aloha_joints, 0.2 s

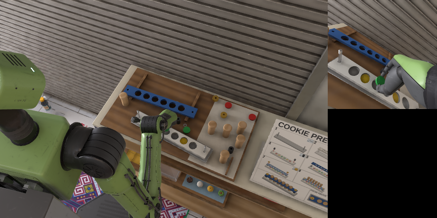R joints -13 16 128 -80 27, 397 -238 77, 0 1 -100, 95 -31 0, 15, tips 15 26 124, 15 69 125, 6 43 67, -10 41 60. Torso joints 802. Base. Camera -185 -423 1210, 50 16 -85, 24 -97 -4
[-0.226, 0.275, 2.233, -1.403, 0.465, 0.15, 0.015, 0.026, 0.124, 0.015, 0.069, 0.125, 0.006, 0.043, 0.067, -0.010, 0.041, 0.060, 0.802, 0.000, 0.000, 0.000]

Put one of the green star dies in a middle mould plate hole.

[-0.242, 0.260, 2.194, -1.351, 0.444, 0.00, 0.016, 0.032, 0.123, 0.016, 0.063, 0.124, 0.006, 0.043, 0.067, -0.010, 0.041, 0.060, 0.803, 0.000, 0.000, 0.000]
